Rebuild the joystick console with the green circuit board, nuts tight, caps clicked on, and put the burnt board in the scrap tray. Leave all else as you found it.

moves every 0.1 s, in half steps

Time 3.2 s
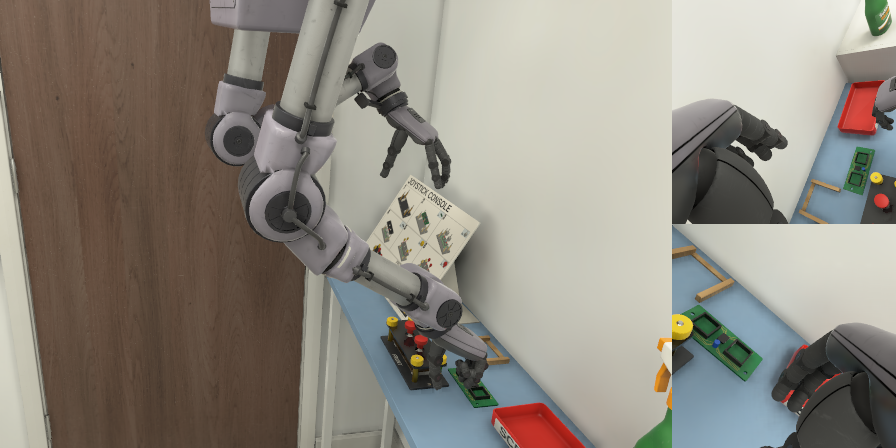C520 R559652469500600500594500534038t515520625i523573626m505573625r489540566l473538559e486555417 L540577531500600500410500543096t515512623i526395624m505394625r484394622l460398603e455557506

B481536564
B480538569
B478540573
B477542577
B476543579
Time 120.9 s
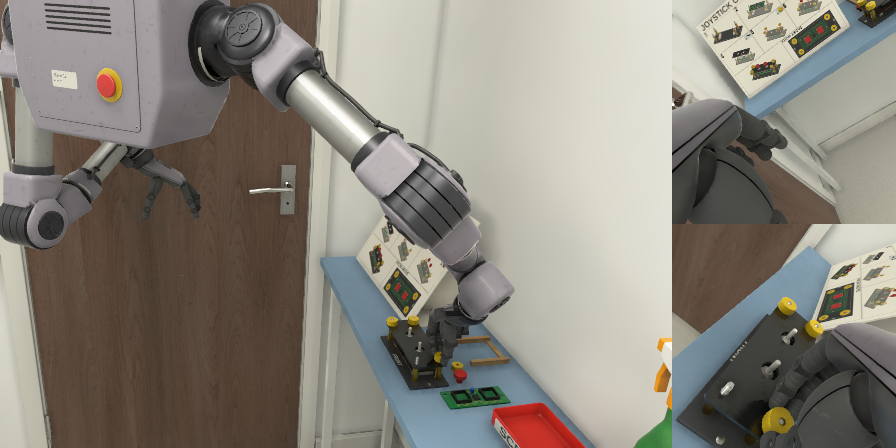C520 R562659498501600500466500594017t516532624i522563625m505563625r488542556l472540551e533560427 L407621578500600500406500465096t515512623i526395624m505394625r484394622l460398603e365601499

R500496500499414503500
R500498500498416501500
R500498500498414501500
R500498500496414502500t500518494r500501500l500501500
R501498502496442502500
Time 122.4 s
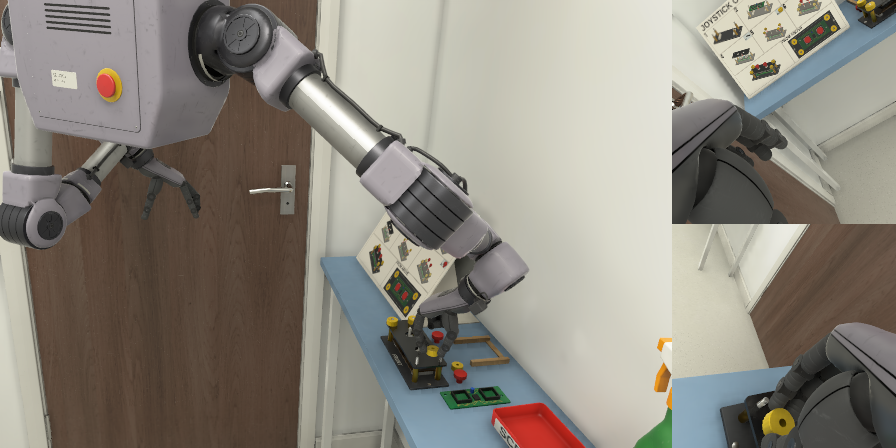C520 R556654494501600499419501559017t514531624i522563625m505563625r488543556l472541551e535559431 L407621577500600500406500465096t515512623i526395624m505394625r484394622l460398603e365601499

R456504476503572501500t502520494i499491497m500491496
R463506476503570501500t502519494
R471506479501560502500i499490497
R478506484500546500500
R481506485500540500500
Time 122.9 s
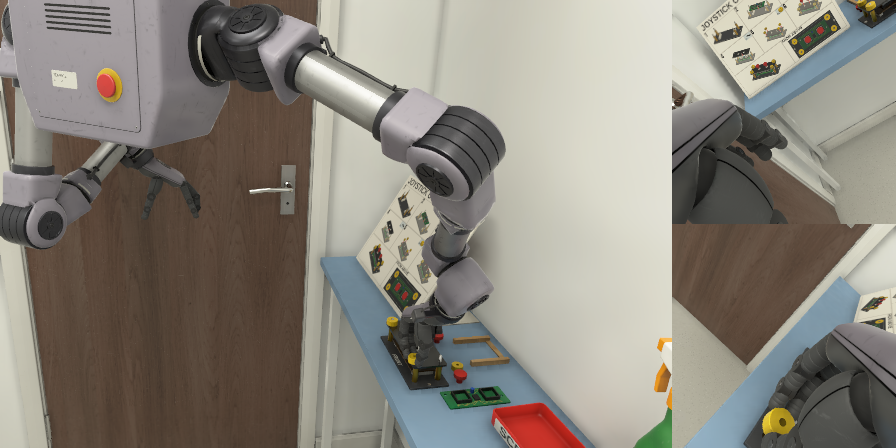C520 R546655488500600499465501594017t514531624i522563625m505564625r488543556l472541551e539541423 L407621578500600500406500465096t515512623i526395624m505394625r484394622l460398603e365601499

R484506486500536500500
R485506488502534499500
R484504490502532499500
R486504489502530499500
R488506490500530500500
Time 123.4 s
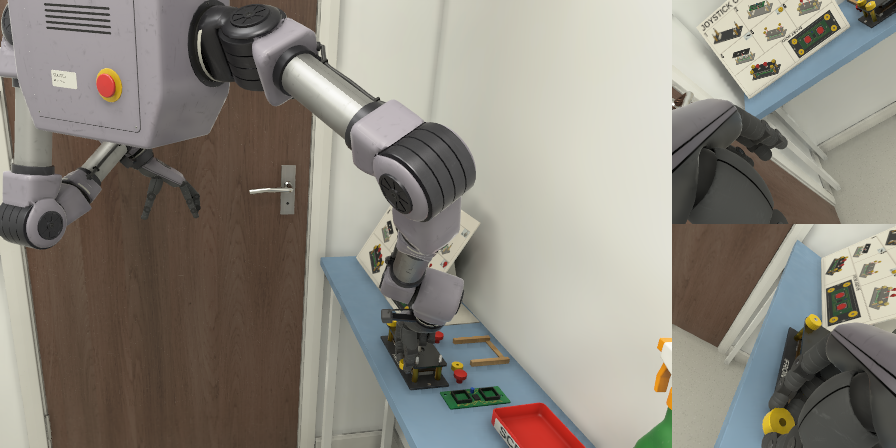C520 R542656485499600500496500600017t514531624i522563625m505564625r488543556l472541551e527546412 L407621578500600500406500465096t515512623i526395624m505394625r484394622l460398603e365601499

R489508488499534498500
R490508485501538497500
R488510481502540499500
R491510482500540500500
R498510488500534500500t503517495i499491497
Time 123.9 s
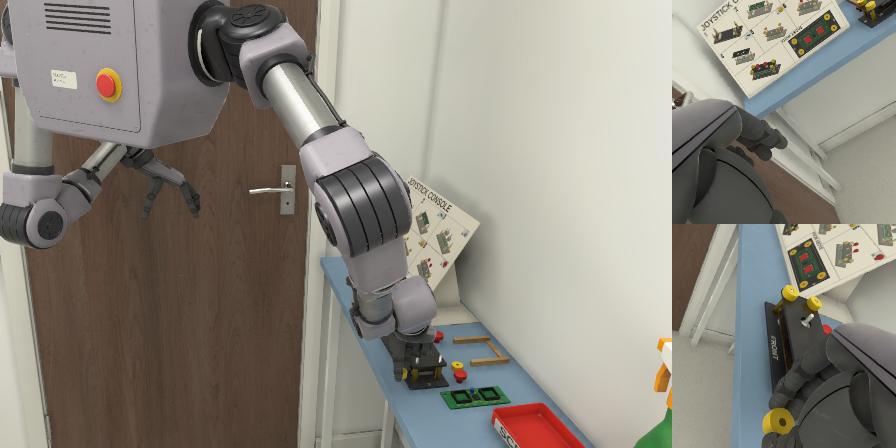C520 R539658481500600499530501595017t514531624i522563625m505564625r488543556l472541551e510555404 L407621577500600500406500465096t515512623i526395624m505394625r484394622l460398603e365601499

R503510489502532499500t503518494e489512497
R505510488502530499500t503517495m500492497e503504501
R504510487500530500500t502518494
R511512487503538501500t502519494i499490497m500491497
R522516486501554502500t501516495i499491497m500492497
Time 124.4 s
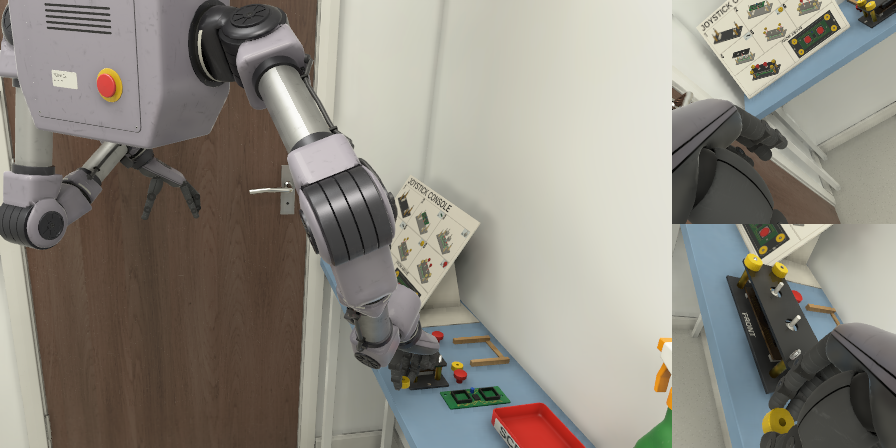C520 R541661477500600500558500582017t515531624i522563625m505563625r488543556l472541551e505557403 L407621578500600500406500465096t515512623i526395624m505394625r484394622l460398603e365601499

R535518484500566500500t501513496i500493498m500494498
R540520486499568498500t501515495i499492497m500493497
R545522488499566498500t502517494i499491497m500492496
R548528489500564500500t502519494i499490497m500491496
R537530492497548499500
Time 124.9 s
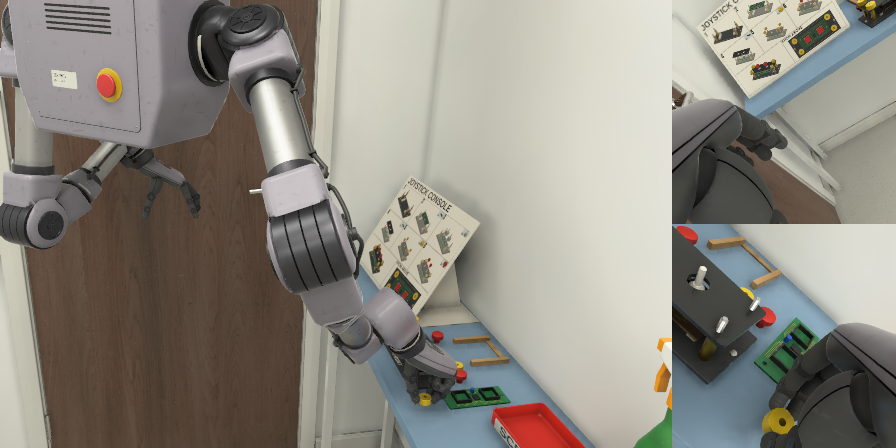C520 R552667473499600501594500533017t515531624i522563625m505563625r488543556l472541551e497570408 L407621578500600500406500465096t515512623i526395624m505394625r484394622l460398603e365601499

R519528497497524499500
R504522500
Rt501516495i499491497m500493497
Rt501513496i500493498m500494498
hold
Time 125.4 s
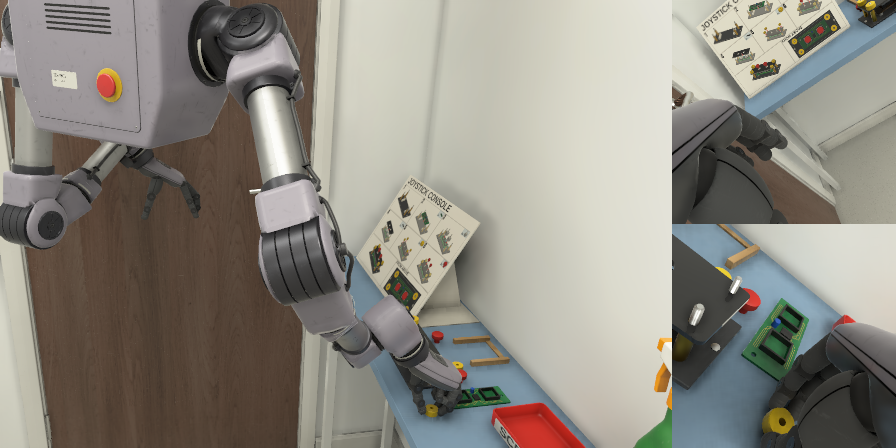C520 R555672473500600500597500523017t515531624i522563625m505563625r488543556l472541551e494575412 L407621578500600500406500465096t515512623i526395624m505394625r484394622l460398603e365601499

hold
Rt500507498i500496499m500497499
Rt500501500i500499500m500499500
Rt500499500i500501500m500501500
hold
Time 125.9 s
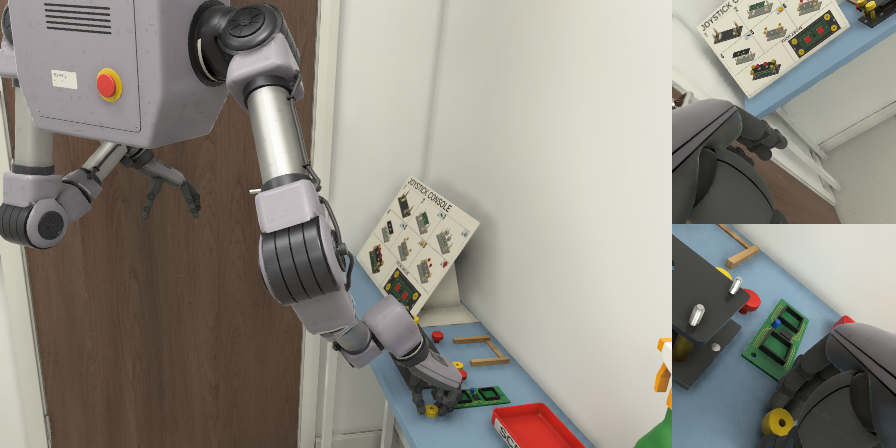C520 R555672473500600500597500523020t515529624i522564626m505564625r488543556l472541551e494575412 L407621578500600500406500465096t515512623i526395624m505394625r484394622l460398603e365601499

Rt500500499i500501500
Rt500499500i500501500m500501500
Rt500495500i501506500m500505500
Rt500494500m500507499r500498505l500498504
Rt500496500i500504500m500504500r500497506l500499504
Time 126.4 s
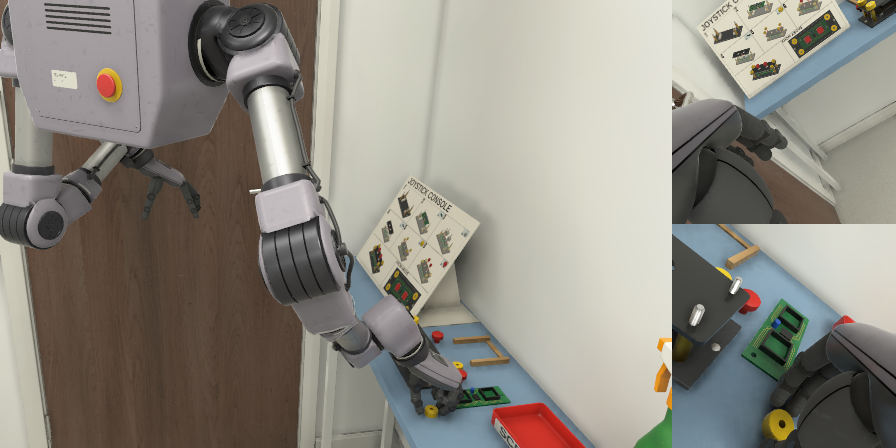C520 R555672473500600500597500523029t515525624i522569626m505569625r488542557l472540552e494575412 L407621578500600500406500465096t515512623i526395624m505394625r484394622l460398603e365601499

Rm500501500r500497507l500499504
R500492500r500499505l500499504
R500480500m500499500r500500504l500499504
R499458507500508500500l500499503
R496432518500518500500
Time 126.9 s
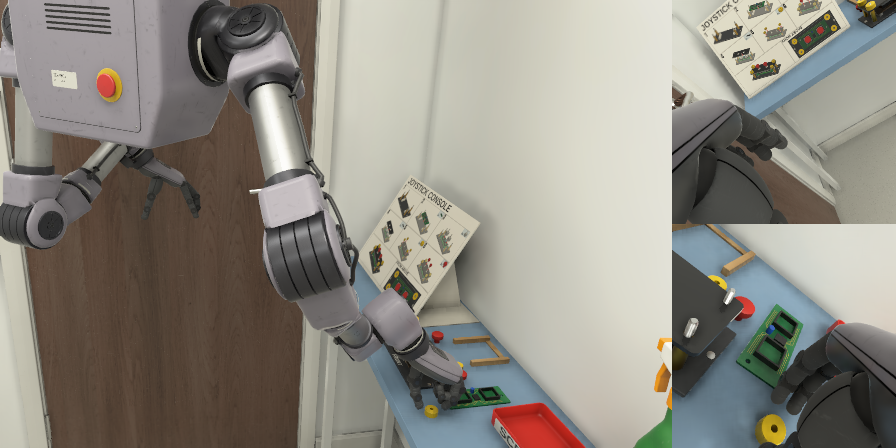C520 R554667473500600500598500521032t515523624i523570626m505570625r489540565l473538559e496572410 L407621577500600500406500465096t515512623i526395624m505394625r484394622l460398603e365601499

R490426546500532500500
R484444578500544500500
R477464607500554500500
R474482619500562500500
R473492622498564501500
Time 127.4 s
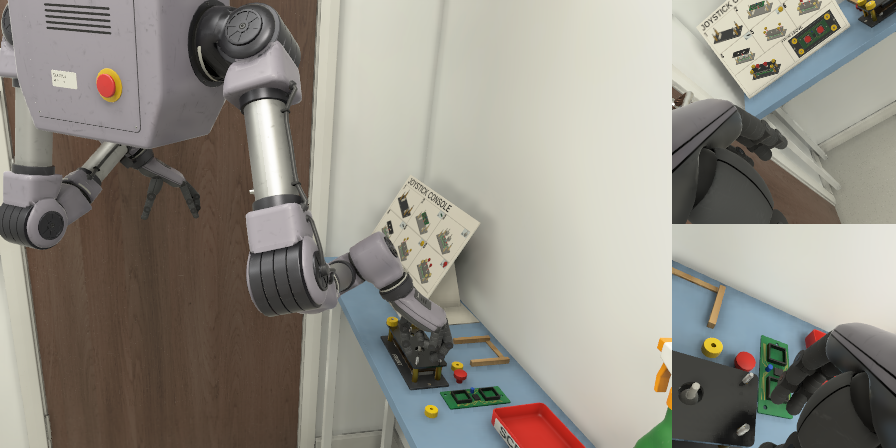C520 R550653494500600501598500478032t515523624i523570626m505570625r489540566l473538559e487590428 L407621578500600500406500465096t515512623i526395624m505394625r484394622l460398603e366601499

R472494625498564501500
R471494623498560501500
R471494619500556500500
R475500608500546500500
R479514594498534501500
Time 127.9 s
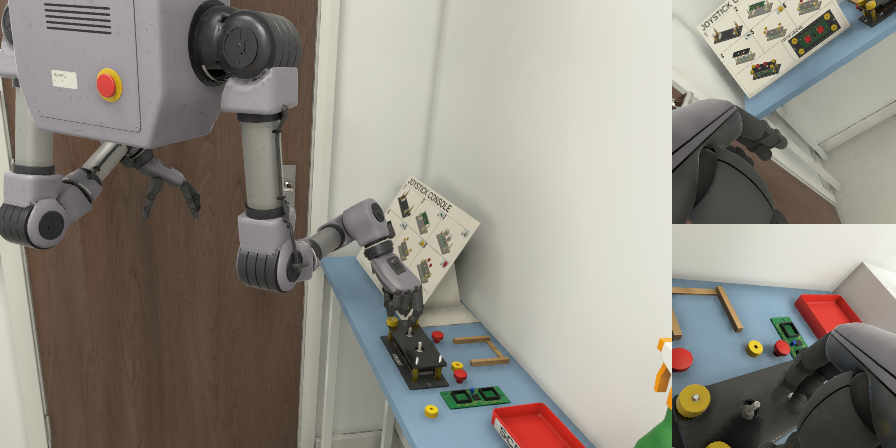C520 R543652526500600501572500431032t515523624i523570626m505570625r489540566l473538559e478602476 L407621578500600500406500465096t515512623i526395624m505394625r484394622l460398603e366601499

R487528561498520501500
R495538525500508500500
R497534504
R499516498
R500504500
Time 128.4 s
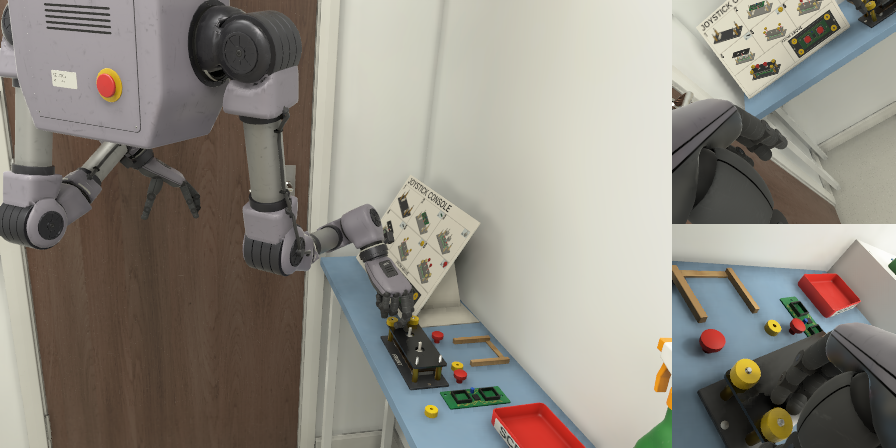C520 R541659534500600500565500424032t515523624i523570626m505570625r489540566l473538559e478601487 L407621578500600500406500465096t515512623i526395624m505394625r484394622l460398603e365601499

hold
hold
Rt500503500i500496500m500497500
Rt500504500i499494500m500496500
R500498500500498500500t500504500i499494500m500496500
R500498500500496500500t500504500i499494499m500496500
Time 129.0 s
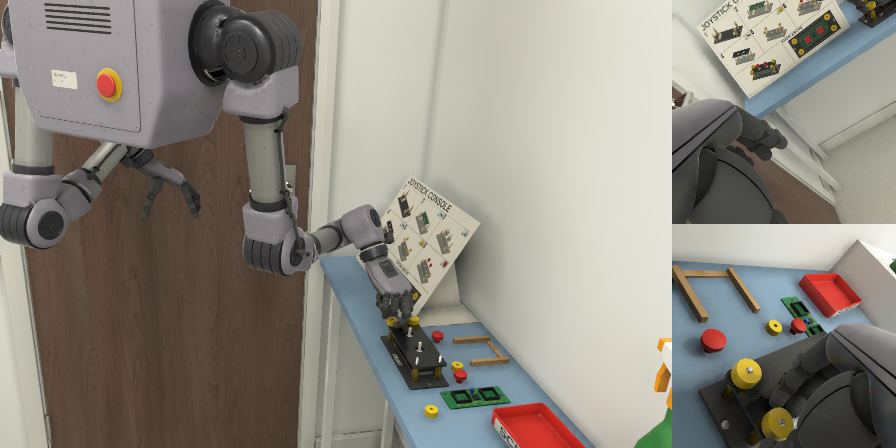C520 R541659534500600500566500425024t515527624i522565626m505566625r489540566l473538559e478601487 L407621578500600500406500465096t515512623i526395624m505394625r484394622l460398603e365601499

R500500500t500504500i500498499m500495500
R500502500500498500500t500504500m500495500
R498500501500474500500t500502500i500498500m500499500
R498500501500430500500t501509498i499494499m500496498r500500498l500500499
R497502499500400500500t502514496i499491498m500493497r500500497l500500497
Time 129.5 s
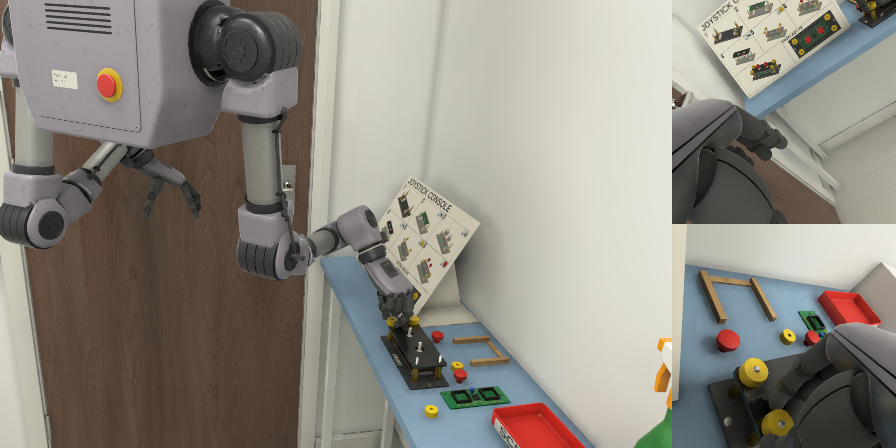C520 R541659534500600500583500444019t515530624i522563625m505564626r489540565l473538559e475602481 L407621578500600500406500465096t515512623i526395624m505394625r484394622l460398603e365601499

R496500497502392499500t501515495i499491497m500492496
R498500496502394499500t501516494i499491497m500492496r500500497
R498500496502390499500t500517494i499490497m500491496r500500497l500500498
R498500496502390499500i499491497l500500498
R500500496501390502500r500500497l500500498
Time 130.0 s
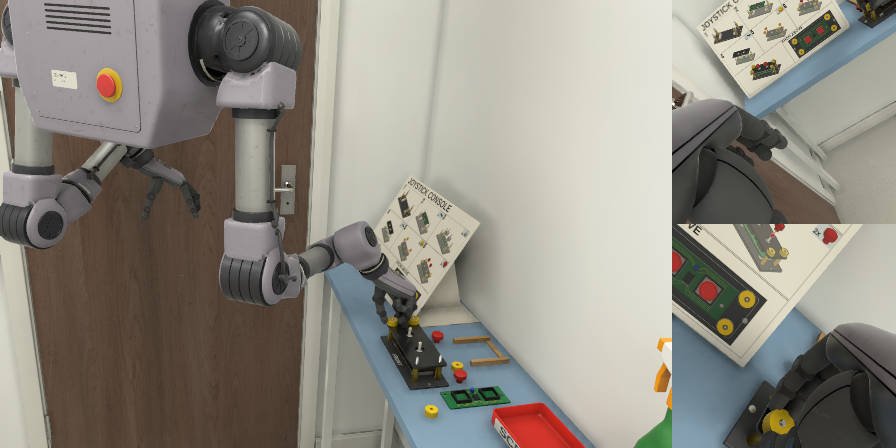C520 R541660534500600500591500542017t516531624i522562625m505564625r489540561l473538555e475601455 L407621578500600500406500465096t515512623i526395624m505394625r484394622l460398603e365601499

R500500496501394502500l500501498
R502500495503392501500r500501497l500501498
R502500495503390501500
R503498496501390502500l500501498
R504498498499392503500r500501499
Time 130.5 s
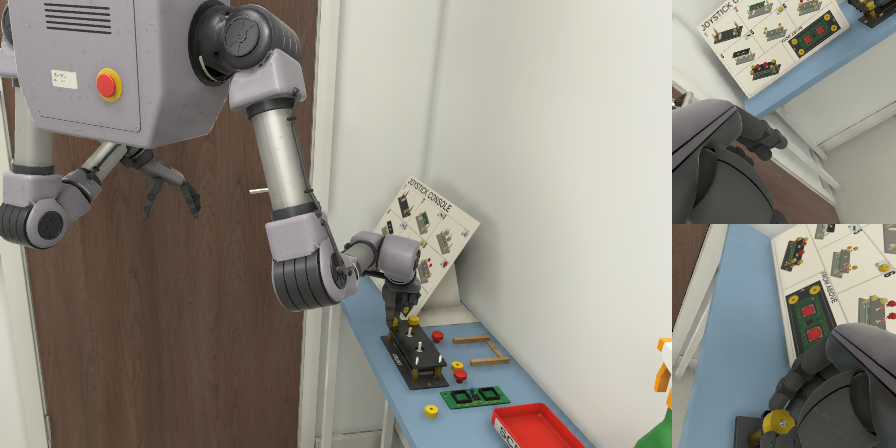C520 R540660533501600500512500599017t516531624i522562625m505564625r488541557l472539552e499593441 L407621578500600500406500465096t515512623i526395624m505394625r484394622l460398603e365601499

R505500497499392503500
R505498497501392502500
R504498500501394502500t500516495r500502499
R504498500499396503500
R505498502499396503500
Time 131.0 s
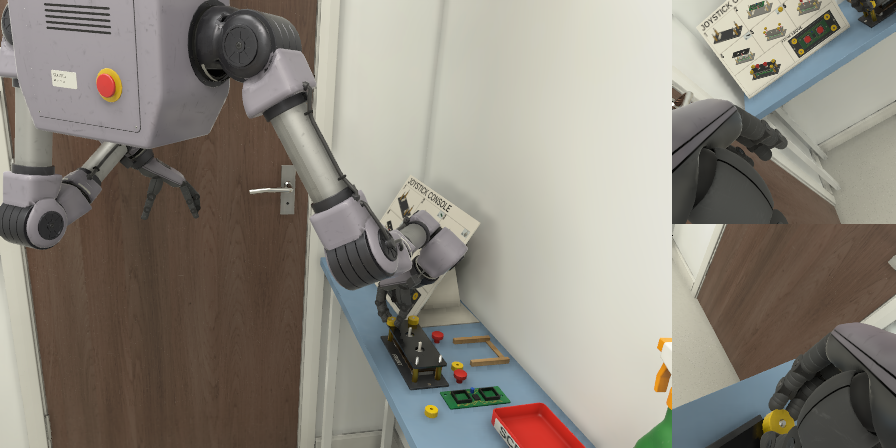C520 R541660533501600500423501564017t515531624i522562625m505564625r488543556l472540551e516590457 L407621577500600500406500465096t515512623i526395624m505394625r484394622l460398603e366601499

R504498503499418503500
R501498502498462501500
R501498502498490501500
hold
hold
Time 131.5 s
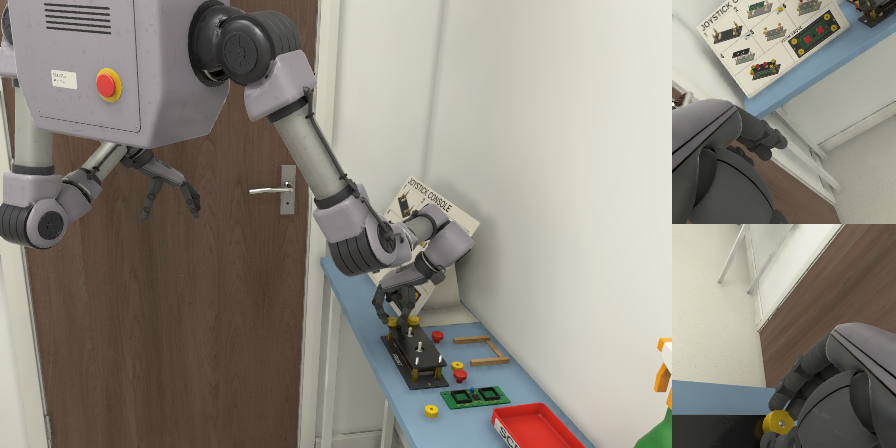C520 R541659533500600500405500532017t515531624i522562625m505564625r488543556l472540551e516591469 L407621577500600500406500465096t515512623i526395624m505394625r484394622l460398603e365601499

Rt500508498i500496499m500496499
R502498504t500501500i500499500m500499500
R502498504500502500500t500499500i500501500m500501500
R502498504500510500500
R501500502500548500500t500500499i500501500m500501500
R500500500499586498500t500499500m500501500
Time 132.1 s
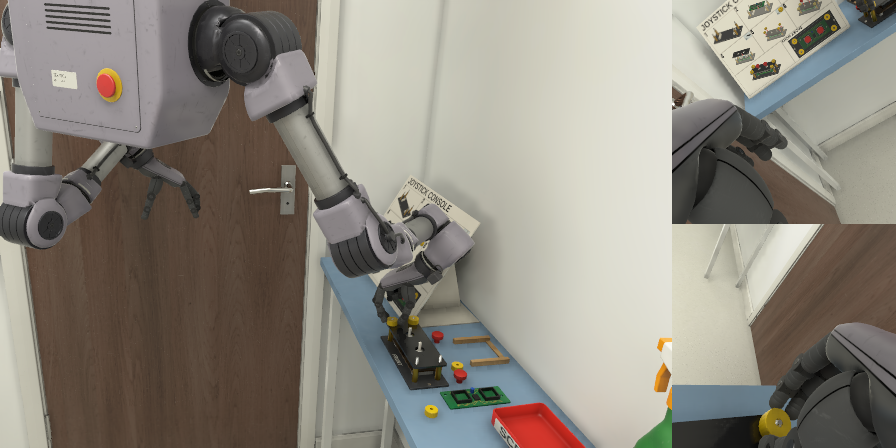C520 R541659534500600500411500547021t516528624i522565625m505565625r488543556l472540551e517590465 L407621578500600500406500465096t515512623i526395624m505394625r484394622l460398603e365601499

R498500496500604500500t500497500i500503500m500504500
R497500499502608499500i500503499m500503500
R498500501502610499500t500498500
R496500502502608499500i500502500r500499502l500499501
R496502502502608499500t500499500r500498505l500499504
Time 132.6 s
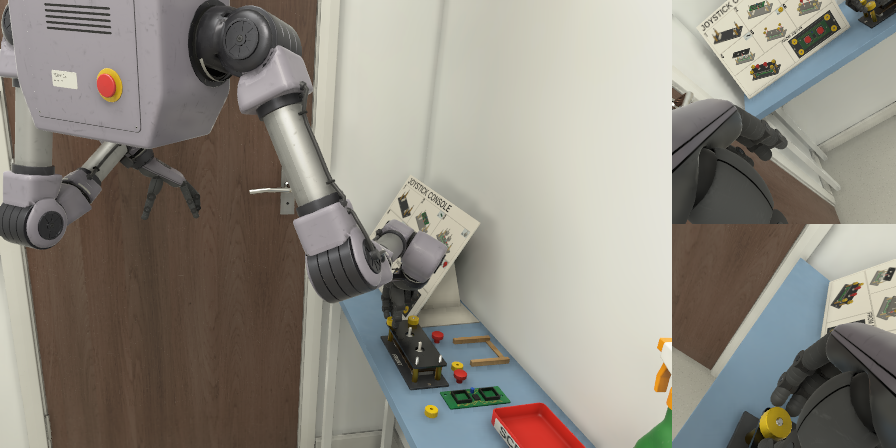C520 R541659533499600499491501600027t515526624i522568625m505568625r488543556l472539551e506591443 L407621577500600500406500465096t515512623i526395624m505394625r484394622l460398603e365601499

R496500502502608499500m500501500r500497506l500499504
R498500501501606497500r500498507l500499505
R499500503500608496500r500499505l500499504
R500500504500608496500t500499500r500500504l500499504
R499500503498608496500r500500502
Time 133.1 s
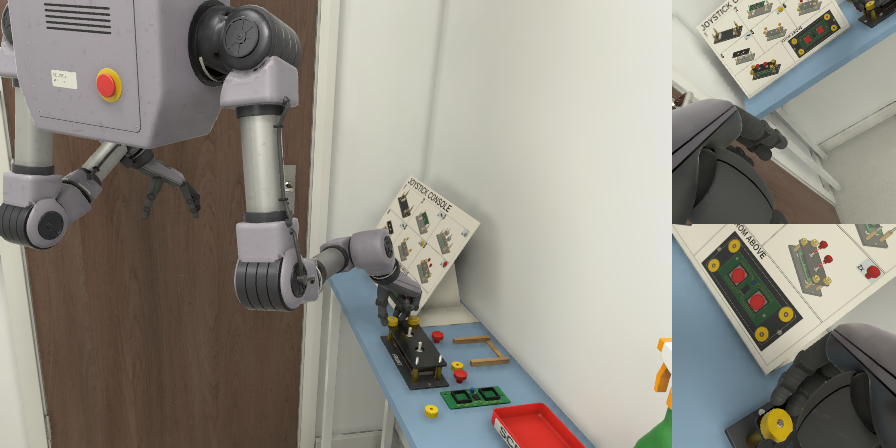C520 R541659534499600501580501560029t515525624i522569625m505569625r489540565l473538558e479600450 L407621578500600500406500465096t515512623i526395624m505394625r484394622l460398603e365601499

R501500502499608498500
R501502502499608498500
R501502502497610499500
R502500504497608499500
R503498501496610497500
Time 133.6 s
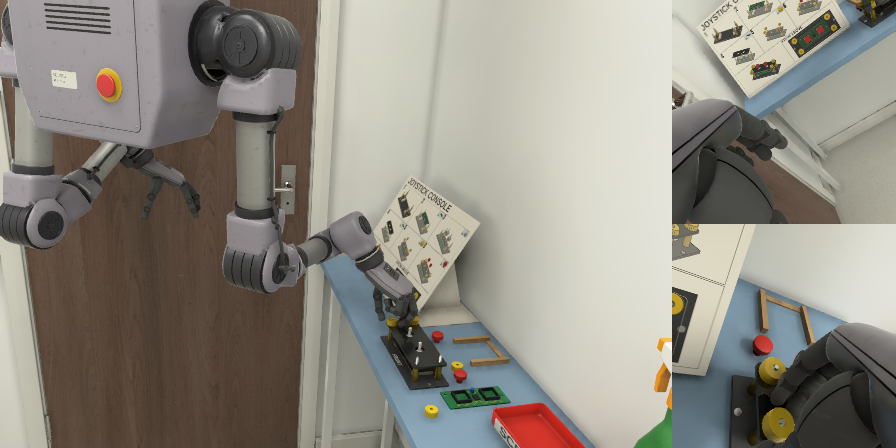C520 R541660534499600502593501463030t515524624i522569625m505569625r489540566l473537559e473603474 L407621578500600500406500465096t515512623i526395624m505394625r484394622l460398603e366601499

R502498499496600500500
R502498499496562500500
R502498499497524499500
hold
R499500498498500501500
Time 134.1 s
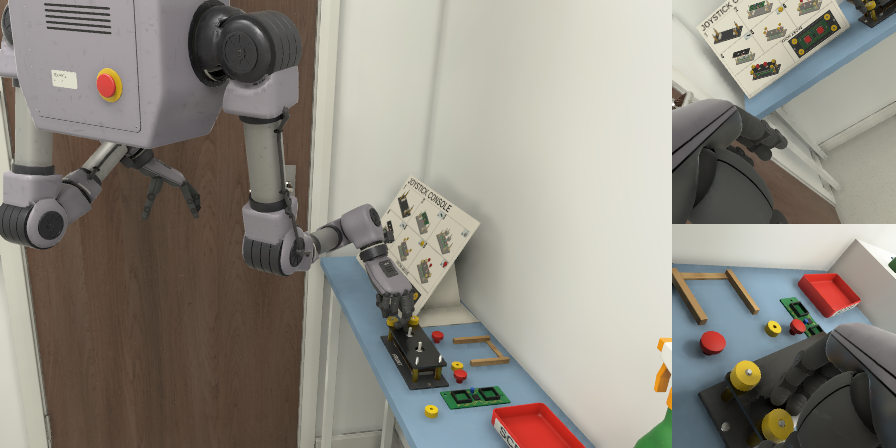C520 R541659534501600501565500424030t515524624i522569625m505569625r489540566l473537559e478601486 L407621577500600500406500465096t515512623i526395624m505394625r484394622l460398603e365601499

Rt500501500i500499500m500499500
R500500500498498501500t500504500i500496500m500495500
R497502499
R497502499498498501500i500496500m500495500
R500500500t500503500i500496500m500498500
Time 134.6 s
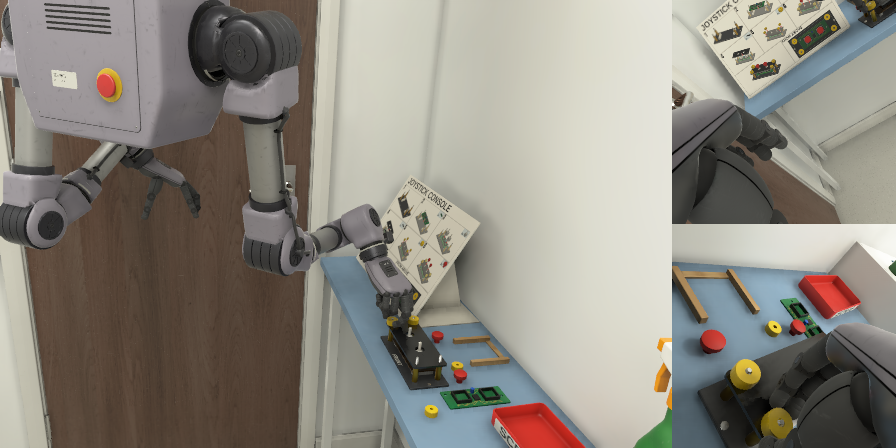C520 R541659534500600499566499425022t515528624i522565625m505565625r489540566l473537559e478601487 L407621578500600500406500465096t515512623i526395624m505394625r484394622l460398603e365601499

R500500500500496500500i500501500m500501500
R498500501500488500500t500503500i500501500m500501500
R498500501501454502500t500505499i500496499m500496499
R500500500501414502500t501511497i499491498m500491497r500500497l500500498
R498500496502396499500t501515495i499490497m500489496
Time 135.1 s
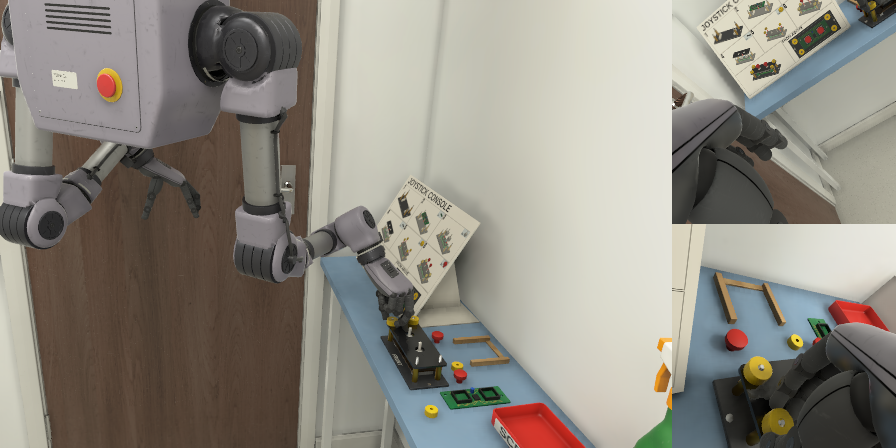C520 R541659534499600499588500453018t516531624i522563625m505564625r489540565l473537559e474602479 L407621578500600500406500465096t515512623i526395624m505394625r484394622l460398603e365601499

R497500499502392499500t501517494i499491497r500500497l500500497
R497500499502392499500r500500497
R499500498502390499500l500500498
R499500498503390501500r500500497l500500498
R499500498501392502500r500501497l500500498
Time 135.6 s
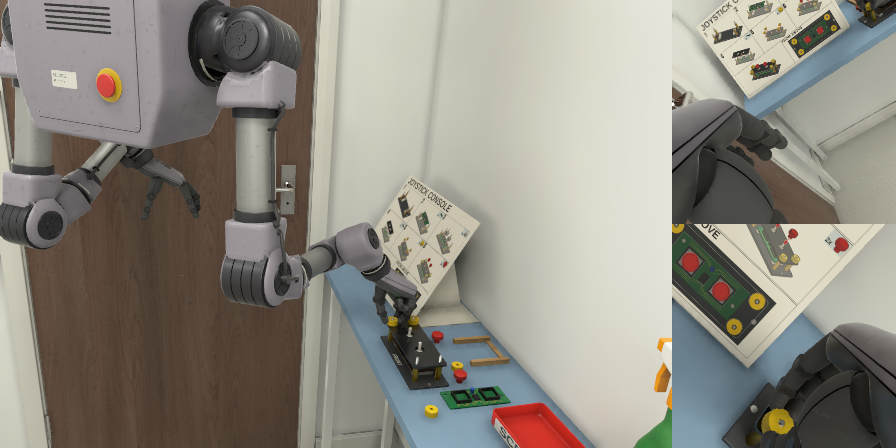C520 R541659534500600499586500550017t516531624i522563625m505563625r489540560l473537555e476601453 L407621578500600500406500465096t515512623i526395624m505394625r484394622l460398603e365601499

R501498497503392501500
R501500497503392501500r500501497l500501498
R501500497501392502500
R501498497501392502500
R503498496499390503500r500501499l500501498
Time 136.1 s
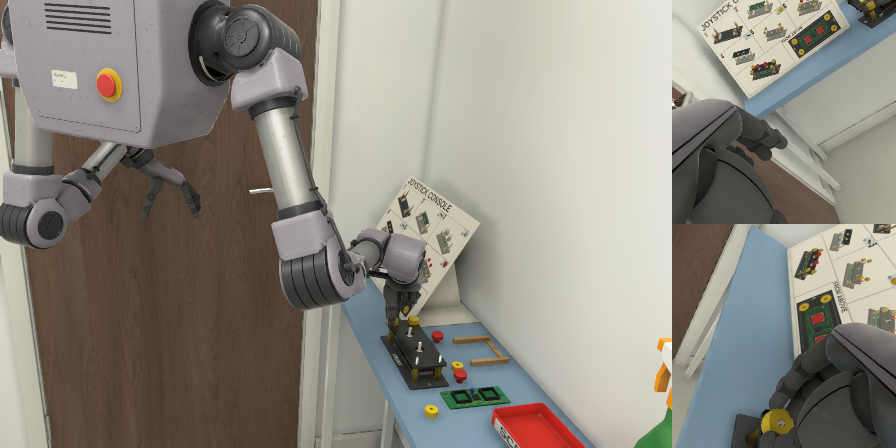C520 R541659533502600500502500600017t516531623i522563625m505563625r488542556l473538553e502592441 L407621578500600500406500465096t515512623i526395624m505394625r484394622l460398603e365601499

R504500498500392504500
R502498499500392504500
R502498499499394503500
R503498501499396503500
R503498501499402503500
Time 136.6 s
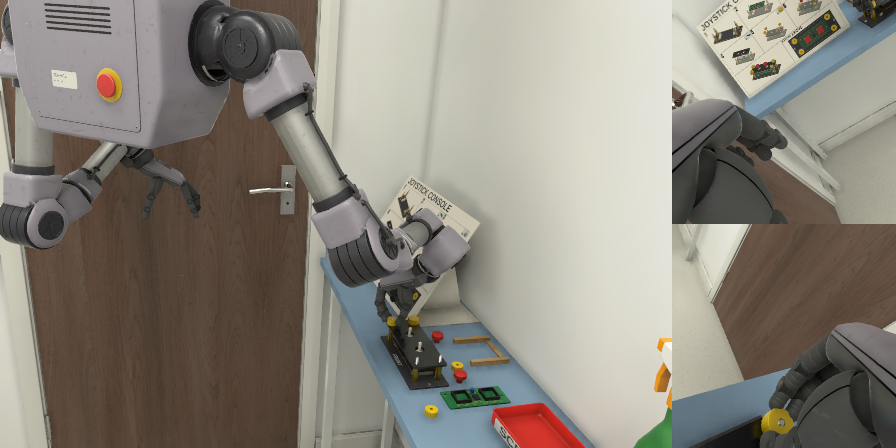C520 R541659533501600501417500556017t516531623i522563625m505563625r488542556l472539551e516590460 L407621578500600500406500465096t515512623i526395624m505394625r484394622l460398603e366601499

R501498502499440503500
hold
R500498500498496501500
Rt499513496i500493498m500493497r500501500l500501500
R500498500498500501500t498510497i500495499m500495498
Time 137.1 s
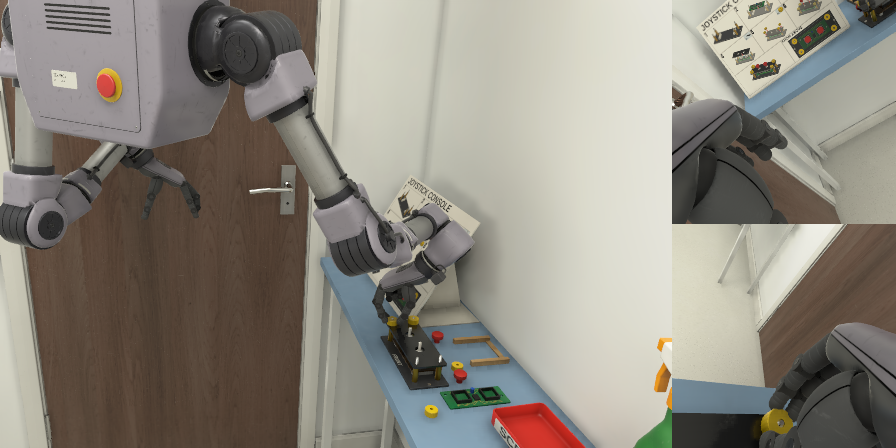C520 R541659533500600501405500532017t516531623i522563625m505563625r488543556l472539551e516591469 L407621578500600500406500465096t515512623i526395624m505394625r484394622l460398603e365601499

Rt499508498i500496499m500496499
Rt500503499i500499499m500498499r500499500
R501498502500502500500t501500500i500500499m500499500l500499500
Rt501500500i500501500m500500499
R500500500499510498500t501500500m500501500
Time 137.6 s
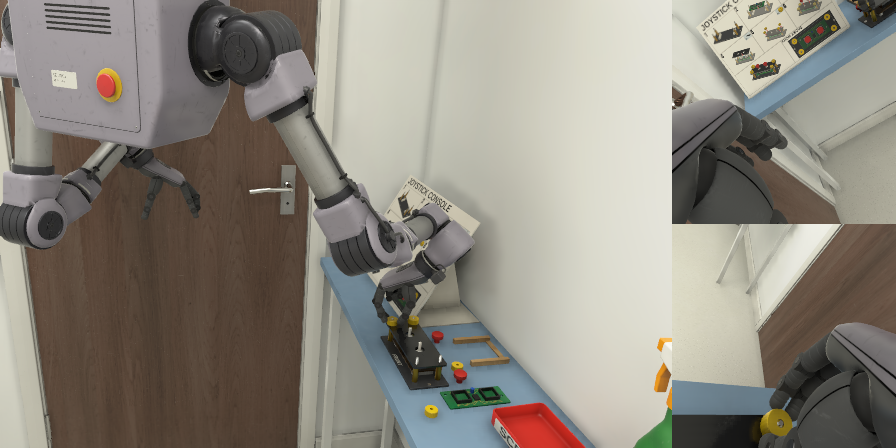C520 R541659533500600501405499533020t516529624i522564625m505564625r488542556l472539551e517591469 L407621578500600500406500465096t515512623i526395624m505394625r484394622l460398603e365601499

R500500500497548499500t500500499i500501500
R499500498500586500500t500497500i500503500m500503500
R498500496500604500500i500504500m500503500
R497500499502610499500
R496500502502608499500t500499500i500501500
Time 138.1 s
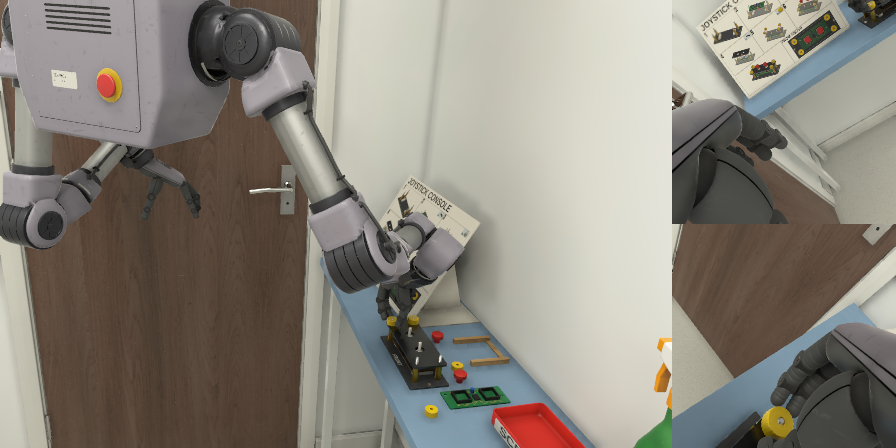C520 R541659533500600499453501588026t516527624i522568625m505568625r488542556l472539551e513589448 L407621577500600500406500465096t515512623i526395624m505394625r484394622l460398603e365601499

R496500502502608499500t500499500m500501500r500499504l500499503
R496500502504608498500t499499500r500498506l500499505
R497500504504610498500t499498500m500501500r500498507l500499506
R497500504501606497500i500501500m500501500r500499506l500499505
R500500504501608497500
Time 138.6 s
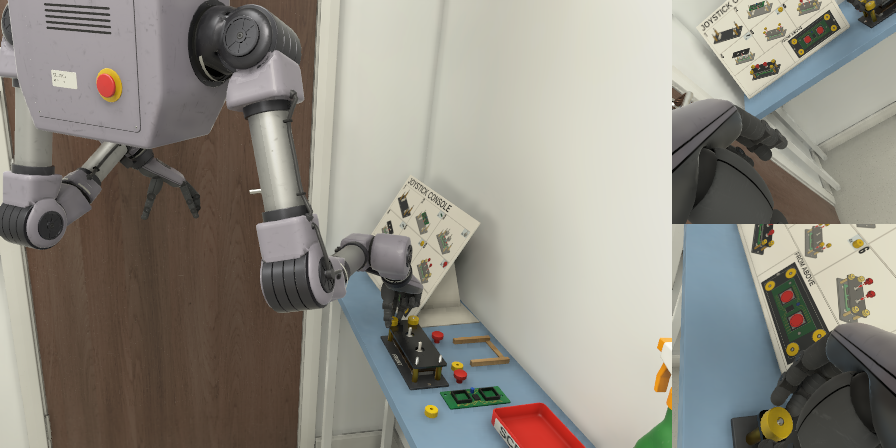C520 R541659533499600500550501587029t515525624i522569625m505569625r489540563l473538557e489596444 L407621577500600500406500465096t515512623i526395624m505394625r484394622l460398603e365601499

R500500504500606496500l500500502
R499500503498610496500r500500501
R499500503499610498500
R502500504499610498500
R502500504496610497500
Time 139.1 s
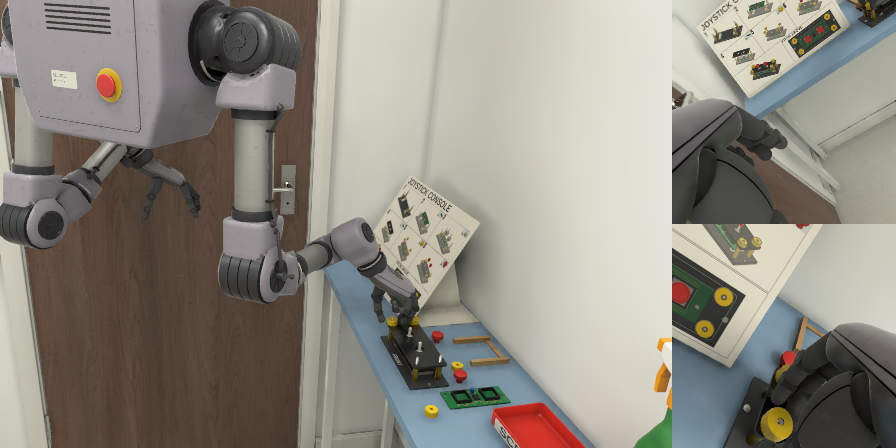C520 R541659534499600501600501503030t515524624i523569625m505569625r489540566l473538559e472602464 L407621577500600500406500465096t515512623i526395624m505394625r484394622l460398603e366601499

R502500504496608497500
R503500501497608499500
R502498499497600499500
R502496499497564499500
hold
